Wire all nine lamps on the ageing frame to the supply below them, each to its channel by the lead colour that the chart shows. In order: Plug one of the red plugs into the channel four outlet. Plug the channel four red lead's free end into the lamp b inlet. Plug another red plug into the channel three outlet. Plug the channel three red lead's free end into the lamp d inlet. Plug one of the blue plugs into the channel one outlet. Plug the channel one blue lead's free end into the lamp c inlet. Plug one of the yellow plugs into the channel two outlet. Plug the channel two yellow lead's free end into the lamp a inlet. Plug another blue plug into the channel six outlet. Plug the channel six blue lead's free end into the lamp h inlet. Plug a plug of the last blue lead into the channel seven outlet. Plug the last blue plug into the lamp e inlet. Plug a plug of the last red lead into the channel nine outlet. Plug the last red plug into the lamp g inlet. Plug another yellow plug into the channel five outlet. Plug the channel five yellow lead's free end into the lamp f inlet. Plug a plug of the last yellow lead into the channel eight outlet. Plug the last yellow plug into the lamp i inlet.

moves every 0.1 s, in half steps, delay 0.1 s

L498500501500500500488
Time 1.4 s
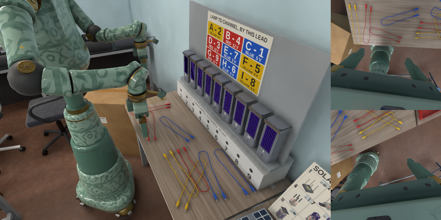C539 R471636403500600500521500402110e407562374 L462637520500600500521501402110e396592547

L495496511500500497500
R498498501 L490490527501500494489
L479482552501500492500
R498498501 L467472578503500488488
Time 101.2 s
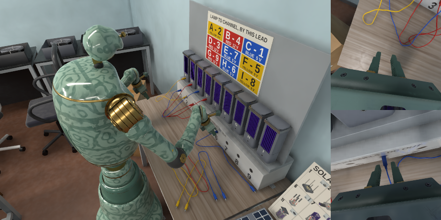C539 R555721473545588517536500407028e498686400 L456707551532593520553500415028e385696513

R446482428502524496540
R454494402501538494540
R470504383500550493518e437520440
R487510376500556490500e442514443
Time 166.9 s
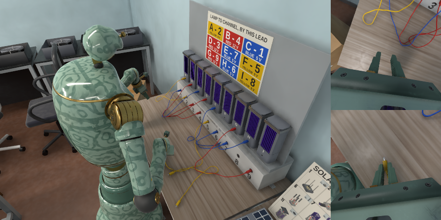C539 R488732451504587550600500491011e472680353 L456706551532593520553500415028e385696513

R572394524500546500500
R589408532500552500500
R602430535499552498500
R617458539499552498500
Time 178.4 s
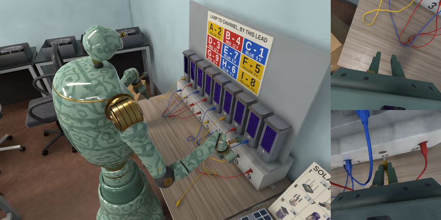C539 R574725428546587519538500407011e487689381 L456706551532593520553500415028e385696513

R511496505
R511498505
R512498506
R514498505
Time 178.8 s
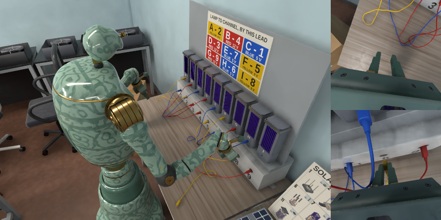C539 R576724428546587519538500407011e489689382 L456706551532593520553500415028e385696513

R514498505
R514500505500500500500
R516500505
R519500506
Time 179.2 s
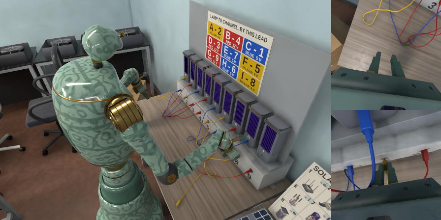C539 R578724429545587518538500407011e492688384 L455706551532593520553500415028e385696513

R519500506
hold
hold
R503500500
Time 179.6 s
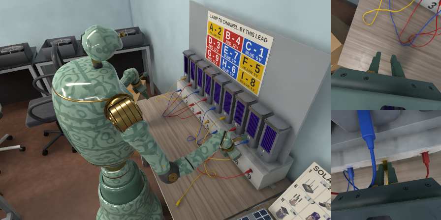C539 R579724430545588518538500407011e493688385 L455706551532593520553500415028e385696513

R496500498
R496500498
R496500498
hold
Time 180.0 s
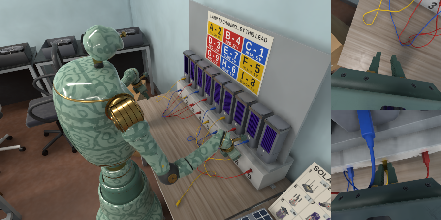C539 R579724430546587519538500407011e492688384 L456706551532593520553500415028e385696513

hold
R496500498498500501517
hold
R497498500500500500500
hold
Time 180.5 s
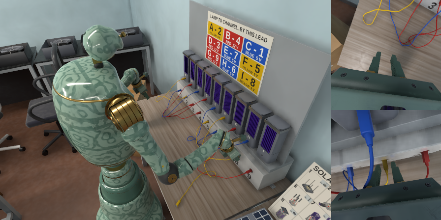C539 R579724429546587518537500407028e491688384 L456706551532593520553500415028e385696513

R496496498
R486490495
R467480489
R445466483500498503500
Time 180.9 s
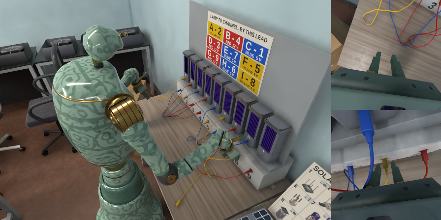C539 R577723429546587519537500407028e489689382 L456706551532593520553500415028e385696513

R423454482498496504500
R404448490497492507500
R394450503496490508500
R387460518495488511500
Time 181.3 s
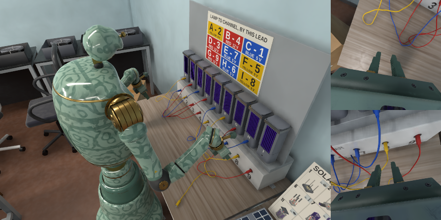C539 R559713426543588519541500409028e479691377 L456706551532593520553500415028e385696513

R383472526495486511500
R382482528495486511500
R400488523495488511500e455512516
R427492516496492508500
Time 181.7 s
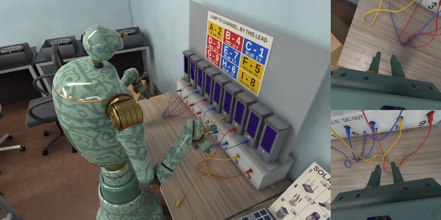C539 R535707431535591520550500413028e468694378 L456706551532593520553500415028e385696513

R457496509
R482498503500498503500
hold
hold
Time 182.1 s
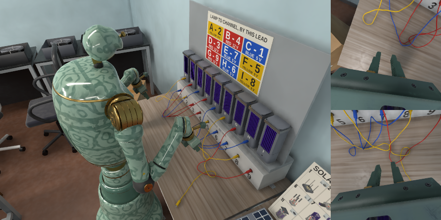C539 R527706432532592520552500415028e466694379 L456706551532593520553500415028e384696513

hold
B501501504
B503506514
B505513527
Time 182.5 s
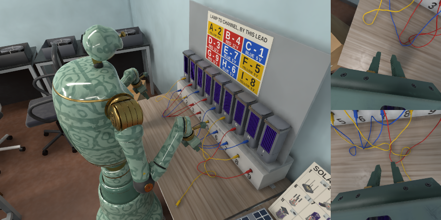C539 R527706434532593520553500415028e467694381 L455706551532593520554500416028e383696514

B508519541
B510524553
B511529562
B512533569
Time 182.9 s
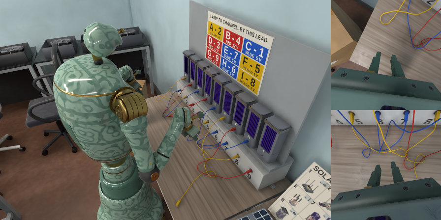C539 R526706459529593524564500423028e473694400 L438706565529593524565500424028e371696519

B513534573
B513534574
B512533571
B511531565
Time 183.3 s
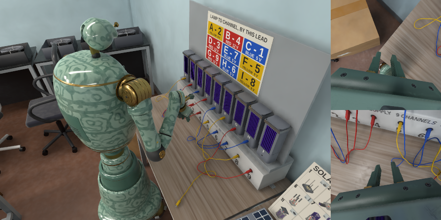C539 R517706493524593529577500437028e477694422 L411707581524593529578500437028e356696523

B510526556
B509521545
R503500498500500500500 B507515532
B504508518
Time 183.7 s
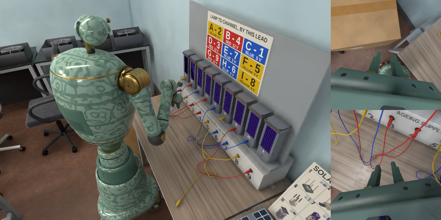C539 R504706522518593533587500451028e477694445 L385707591518593533587500451028e341696523

hold
hold
hold
hold
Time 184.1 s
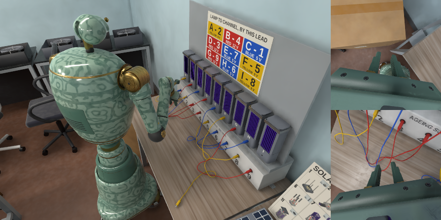C539 R502706527517593533589500453028e477694450 L380706592517593533589500454028e338696523

hold
hold
hold
R510506483500512500500
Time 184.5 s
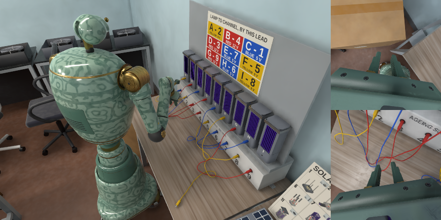C539 R502706527517593533588500453028e477694449 L380706592517593533589500454028e338696523

R525512462502526499500
R545522436502544499500
R560530412502560499500
R567534398502570499500
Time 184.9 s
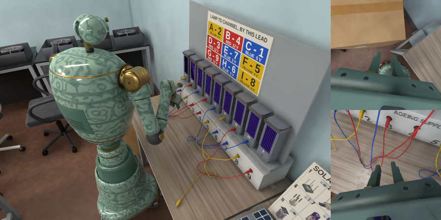C539 R509710517525592529575500433028e472693439 L380706592517593533589500454028e338696523

R567532392502574496500
R564522387501574494500
R559512381499574496500
R556506376499576496500
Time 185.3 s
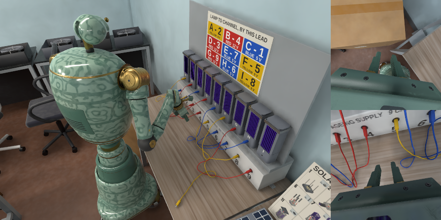C539 R523716493539591513530501405028e462691431 L380706592517593533589500454028e338696523

R552502374498576497500e467502502
R549500373498576497500
R549500373498576497500
R550500375498576497500
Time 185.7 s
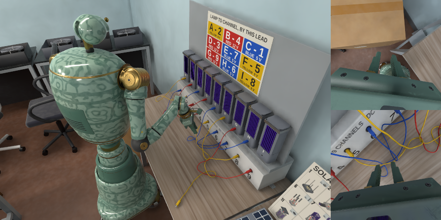C539 R535716466541591490474500403028e457692433 L380706592517593533589500454028e338696523

R547500374496574495500e524512530
R530502377495574496500e524510527
R506504379496576498500e517508530
R471510385496576498500e495508531
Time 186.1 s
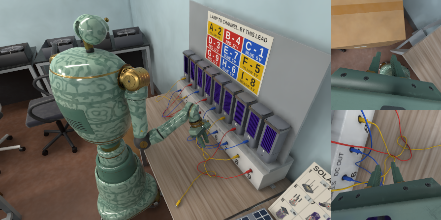C539 R542717443533590470432500426028e460694438 L380706592517593533589500454028e338696523

R441516392496576498500e477508526
R424520395494574499500e472508526
R417520395494574499500e476506522
R415522396496576501500e487504519
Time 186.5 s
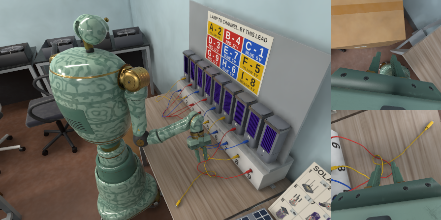C539 R530720416510588454402500480028e456695445 L380706592517593533589500454028e338696524

R415522396496576501500e499502513
R417524399496574501500e508500504
R418526404497568502500e515498494
R431532419497554502500e509496481
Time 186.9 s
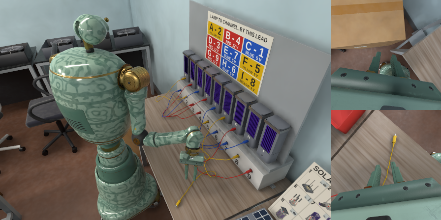C539 R515725396487587453404501528028e456696446 L380706592517593533589500454028e338696523

R448540439497538502500e498494474
R470538462498522501500e492494476
R485530483
R495516494
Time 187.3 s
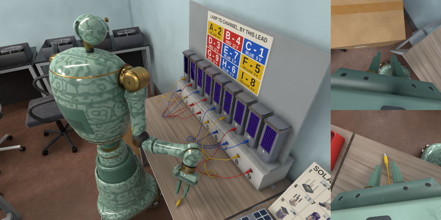C539 R503733382472587459417500556028e456694440 L380706592517593533589500454028e338696523

hold
hold
hold
R498502497500502500496
R495506486500504500500
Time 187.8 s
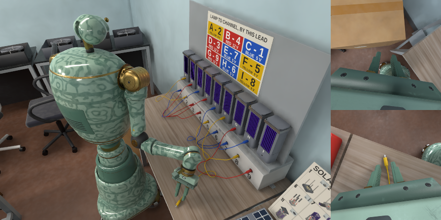C539 R503734382472586458417500556028e456694440 L380706592517593533589500454028e338696523

R494510482500504500500
R493516487
R495520494500502500500
R498524497
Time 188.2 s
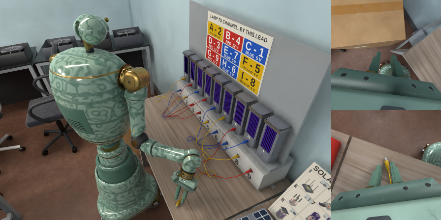C539 R502737379471586459419500558024e455694438 L380706592517593533589500454028e338696523

R499518498
R499502498
R499498498
R499504498
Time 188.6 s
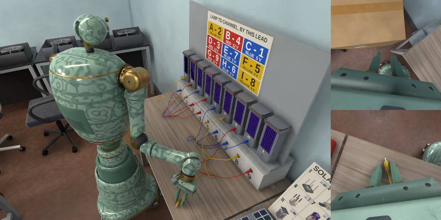C539 R501740378470586459419500559024e455693437 L380706592517593533589500454028e338696523

R499510498
R500510500
R500508500
R500508500
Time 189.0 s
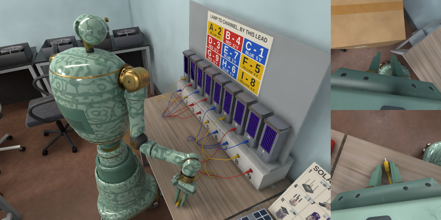C539 R501741378470586459419500559024e455693437 L380706592517593533589500454028e338696523

R500508500502500499485
hold
hold
hold
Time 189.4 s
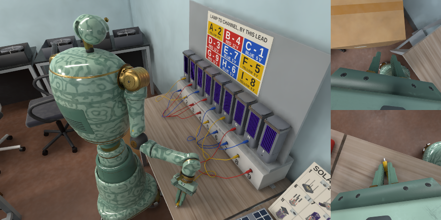C539 R501741378471587459419500559011e455693437 L380707592517593533589500454028e338696523

R499508498500500500494
R499508498500500500494
R499508498500500500494
hold
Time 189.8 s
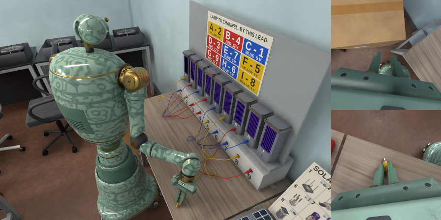C539 R501741378470586459419500559011e455693437 L380707592517593533589500454028e338696523

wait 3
R499492498
R502474499502498499500
R511448502500488500500
R523430508500474500500
R537424513500456500500e491496491
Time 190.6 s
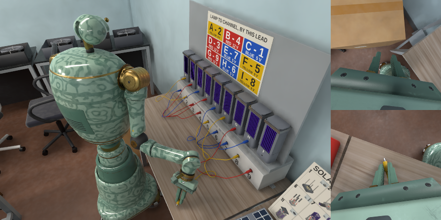C539 R503734379474587458415500553011e455694439 L380706592517593533589500454028e338696523

R551424515500442500500e482490476
R558426515500434500500e484486467
R562428517501430502500e488482459
R567436521501428502500e489478451
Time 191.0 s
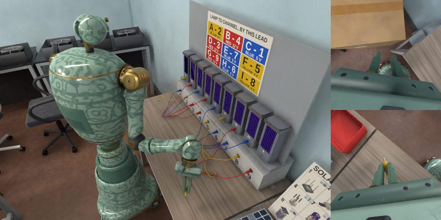C539 R514717382494587450401500512011e452691432 L380706592517593533589500454028e338696523

R571446523500428500500
R579464524500428500500
R586482527502428499500
R590494529502428499500
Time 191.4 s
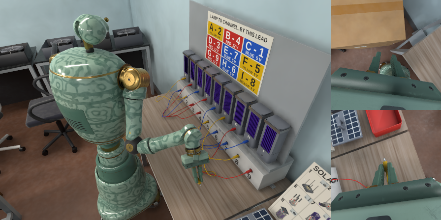C539 R527708386516586452406499467011e452687424 L380706592517593533589500454028e338696523

R593498529502428499500
R593498529502426499500
R593498529502426499500
R593496529502428499500
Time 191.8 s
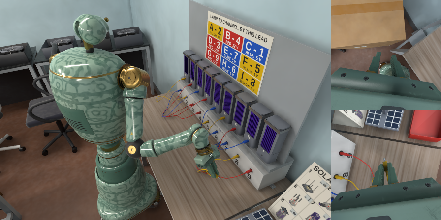C539 R547707393538587468436499423011e456679412 L380706592517593533589500454028e338696523

R593492529500428497500
R593486529500428497500
R591480530502428499500
R590476529502430499500
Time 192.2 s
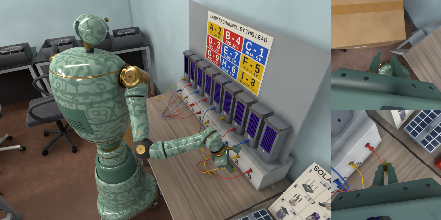C539 R569705400549587495490500400011e473669404 L380706592517593533589500454028e338696523

R587476528499434498500
R583480529499448498500
R574486528500466500500
R556490519500484500500
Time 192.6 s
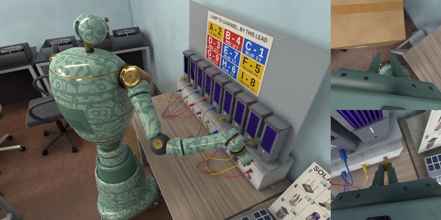C539 R585702405547587515530500405011e487663404 L380706592517593533589500454028e338696523

R535494511499494498500
R516498505
hold
hold
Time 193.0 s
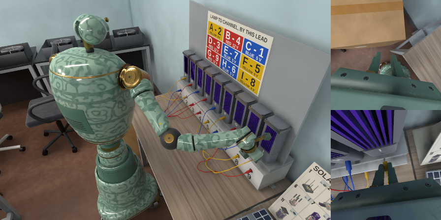C539 R593701408546587518538500407011e496659406 L380706592517593533589500454028e338696523

hold
R504496502502500499500
R509496506503500498500
R512496506
R514498505
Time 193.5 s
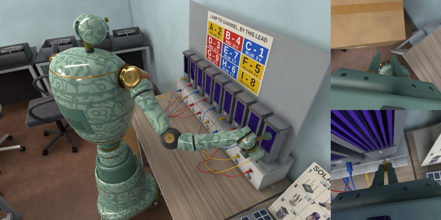C539 R595700409547586520538501407011e497659407 L380706592517593533589500454028e338696523

R514498505499500498500
R512498506
R514500505
R516500505
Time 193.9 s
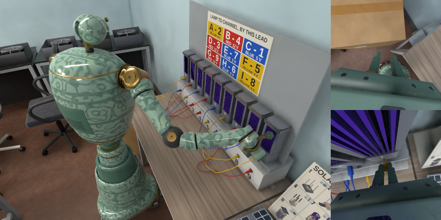C539 R597700410547586519538500407011e499659408 L380706592517593533589500454028e338696523

R519500506
R520500508
R519500506
hold
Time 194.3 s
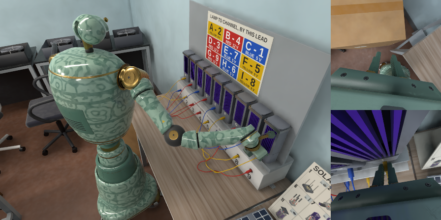C539 R598700411546586519538500407011e501658409 L380706592517593533589500454028e338696523

hold
hold
R507500503
R502500499
R500500500
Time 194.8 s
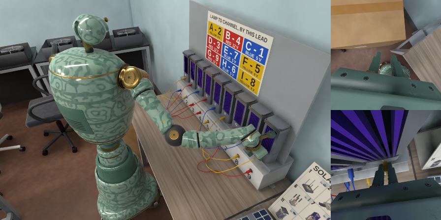C539 R598700411547586519538500407011e501658409 L380706592517593533589500454028e338696523

R500500500
hold
hold
hold
R500500500500500500517
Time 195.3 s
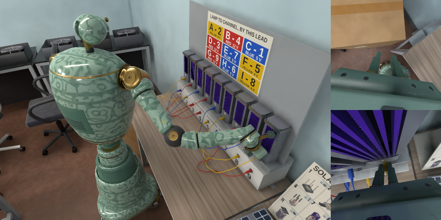C539 R598700411548586519538500407011e500658409 L380706592517593533589500454028e338696523

hold
hold
R500498500
hold
R492492496
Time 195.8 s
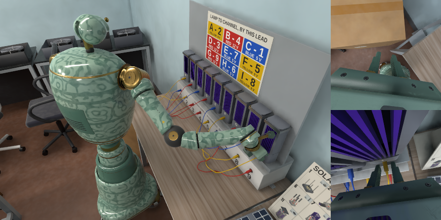C539 R598700411548586519538500407028e500658409 L380706592517593533589500454028e338696523

R480486492e483508493
R457478484
R434474474500500503500
R411480463499500506500
